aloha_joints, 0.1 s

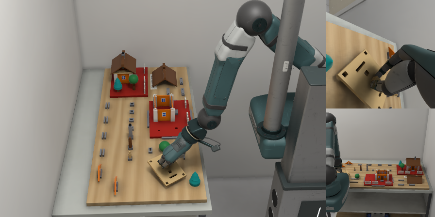R joints -98 41 127 -32 -39, 3 494 69, 34 26 -90, -61 79 0, 1, tips 15 35 124, 16 58 125, 7 44 70. Torso joints 687. Base. Camera -1095 533 1118, 81 -2 -59, -3 -100 -1
[-1.704, 0.710, 2.224, -0.562, -0.674, 0.01, 0.015, 0.035, 0.124, 0.016, 0.058, 0.125, 0.007, 0.044, 0.070, 0.687, 0.000, 0.000, 0.000]

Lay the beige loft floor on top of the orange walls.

[-1.677, 0.554, 2.224, -0.347, -0.551, 0.00, 0.015, 0.039, 0.123, 0.016, 0.055, 0.124, 0.007, 0.044, 0.070, 0.687, 0.000, 0.000, 0.000]
